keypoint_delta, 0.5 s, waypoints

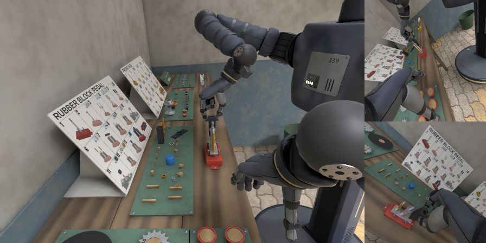R 80 306 678, 0 100 0, -100 0 3, 9, tips 15 30 124, 15 62 125, 7 45 62, -10 42 56, -22 42 51. L 133 306 283, -1 100 0, 20 0 -98, 96, tips 15 12 123, 21 -106 124, 4 -106 125, -13 -107 122, -28 -104 102. Base. Camera 447, -3 42 91, 100 7 0

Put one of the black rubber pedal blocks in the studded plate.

R500530499491501499509501499t501510497i502490497m500500500r500500500l500500500 L500500500 B500500500
